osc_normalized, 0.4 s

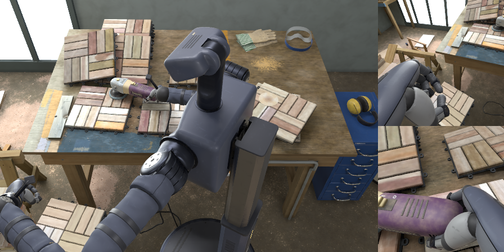R 559 -397 69, 66 11 -74, 0 -99 -15, 37, tips 14 12 127, 20 71 125, 4 57 125, -12 58 122, -27 61 109. L 473 380 322, -16 -44 -88, -94 34 0, 0, tips 18 -37 106, 19 -56 108, 6 -44 74, -10 -40 66, -21 -39 60. Base. Camera -261 698 1380, 32 -58 -75, -88 -48 1

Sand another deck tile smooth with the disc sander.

[0.444, 0.119, -0.003, -0.004, 0.001, 0.083, 0.55, -0.015, 0.001, -0.003, 0.000, 0.000, 0.000, 0.000, 0.000, 0.000, 0.000, 0.000, 0.000, 0.000, 0.000, 0.000, 0.000, 0.000, 0.000, 0.000, 0.000, 0.000, 1.00, 0.000, 0.000, 0.000, 0.000, 0.000, 0.000, 0.000, 0.000, 0.000, 0.000, 0.000, 0.000, 0.000, 0.000, 0.000, 0.000, 0.000, 0.000]
